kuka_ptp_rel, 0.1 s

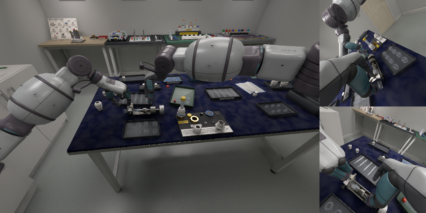R joints 130 30 -100 94 79 -56 59, 810 49 102, -22 19 -96, 95 26 -17, 35, tips 22 19 153, 21 96 155, 9 54 92. L joints 86 43 -38 96 90 -79 -53, 776 183 89, 18 -8 -98, -4 100 -8, 17, tips 21 -32 153, 23 -84 155, 9 -55 93. Torso joints 307. Base. Head -1 40. Camera 256 -2 505, 76 -2 -65, -2 -100 0

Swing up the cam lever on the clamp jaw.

R: PTP_REL {A1 -0.80, A2 -1.66, A3 1.16, A4 -3.89, A5 5.18, A6 -1.72, A7 -6.11}
R: GRIP(29.1)
R: SET_thumb({thumb_x 0.0, thumb_y 3.0, thumb_z 0.0})
R: SET_index({index_x 1.0, index_y -3.0, index_z 0.0})
L: PTP_REL {A1 -0.31, A2 -0.20, A3 -0.09, A4 -0.55, A5 0.08, A6 0.07, A7 -1.03}
L: GRIP(16.7)
